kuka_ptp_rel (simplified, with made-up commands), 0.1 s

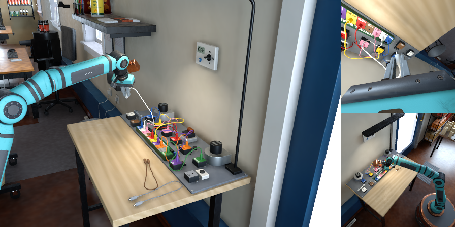R joints 2 17 67 12 74 -32, 907 19 265, 37 19 -91, -48 88 -1, 13. Camera -128 -1201 802, 70 61 -38, 66 -75 2

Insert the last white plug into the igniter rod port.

PTP_REL {A1 -0.74, A2 0.92, A3 -0.71, A4 2.41, A5 -4.96, A6 -0.74}
GRIP(0.1)
